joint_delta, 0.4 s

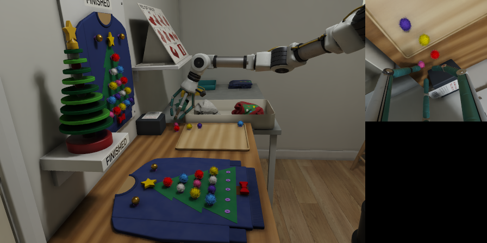R joints 53 54 -40 57 -113 66 140, 724 -505 882, 45 2 -89, 75 53 39, 36, tips 0 -25 200, 21 13 199, -21 13 200. Torso joints 386. Base. Camera 466 717 1281, 17 -93 -32, -98 -16 -6

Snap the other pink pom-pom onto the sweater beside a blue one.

R490486500465492468503500t500500500i500500500m500500500 B500500500
